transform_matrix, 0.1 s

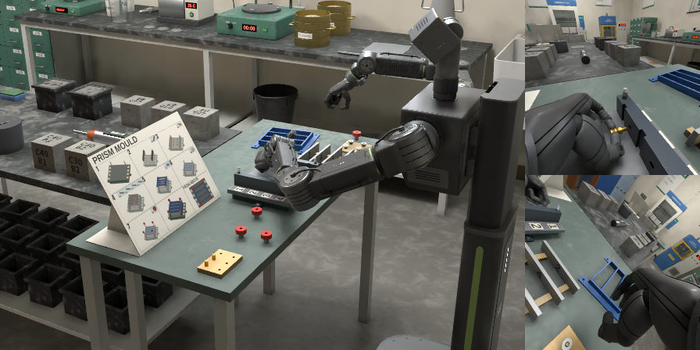R 533 -405 956, 0 0 -100, 97 26 0, 11, tips 14 23 91, 14 56 91, 6 37 63, -8 34 56, -18 32 50. L 613 -60 852, -1 -62 -78, -100 0 1, 0, tips 15 -29 91, 15 -46 92, 5 -38 52, -9 -36 47, -18 -35 42. Base. Camera -427 1887 1815, 44 -80 -41, -88 -48 -1
right matrix: -0.260 0.966 -0.002 0.533 0.966 0.260 0.000 -0.405 0.000 -0.002 -1.000 0.956; gripper: 0.011; thumb: 0.014 0.023 0.091; index: 0.014 0.056 0.091; middle: 0.006 0.037 0.063; ring: -0.008 0.034 0.056; little: -0.018 0.032 0.050
left matrix: 0.002 -1.000 -0.005 0.613 -0.782 0.002 -0.623 -0.060 0.623 0.005 -0.782 0.852; gripper: 0.000; thumb: 0.015 -0.029 0.091; index: 0.015 -0.046 0.092; middle: 0.005 -0.038 0.052; ring: -0.009 -0.036 0.047; little: -0.018 -0.035 0.042
base: 0.000 0.000 0.000

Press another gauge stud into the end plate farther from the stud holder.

right matrix: -0.260 0.966 -0.002 0.533 0.966 0.260 -0.001 -0.405 -0.001 -0.002 -1.000 0.956; thumb: 0.015 0.023 0.091; index: 0.014 0.055 0.092; middle: 0.006 0.037 0.062; ring: -0.008 0.034 0.055
left matrix: 0.003 -1.000 0.000 0.613 -0.784 -0.003 -0.621 -0.060 0.621 0.002 -0.784 0.852; thumb: 0.016 -0.035 0.089; index: 0.017 -0.040 0.088; ring: -0.008 -0.035 0.047
